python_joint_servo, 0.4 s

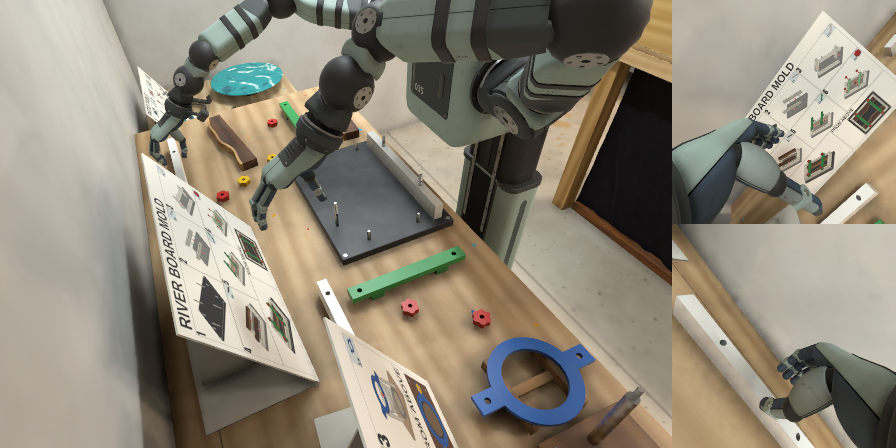R joints 109 34 39 64 25 -11 -52, 676 -318 79, 1 1 -100, 99 10 1, 38, tips 12 14 105, 17 65 105, 3 64 106, -11 65 102. L joints 151 40 47 118 58 -4 -18, 497 208 259, 0 0 -100, -100 -1 0, 81, tips 13 10 103, 18 -89 104, 3 -89 105, -11 -90 102. Torso joints 743. Base. Camera 588 694 681, -23 -69 -69, -92 38 -7
right.servo_j([1.908, 0.596, 0.678, 1.113, 0.434, -0.193, -0.905])
right.gripper.move(0.038)
right.move_thumb(0.012, 0.014, 0.105)
right.move_index(0.017, 0.065, 0.105)
right.move_middle(0.003, 0.064, 0.106)
right.move_ring(-0.011, 0.065, 0.102)
left.servo_j([2.641, 0.693, 0.815, 2.051, 1.011, -0.075, -0.308])
left.gripper.move(0.081)
left.move_thumb(0.013, 0.010, 0.103)
left.move_index(0.018, -0.089, 0.104)
left.move_middle(0.003, -0.089, 0.105)
left.move_ring(-0.011, -0.090, 0.102)
torso.move(0.743)
base.move(0.000, 0.000, 0.000)

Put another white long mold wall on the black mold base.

right.servo_j([1.884, 0.593, 0.677, 1.103, 0.417, -0.184, -0.905])
right.move_middle(0.003, 0.064, 0.105)
right.move_ring(-0.010, 0.065, 0.102)
left.servo_j([2.639, 0.692, 0.815, 2.049, 1.011, -0.075, -0.308])
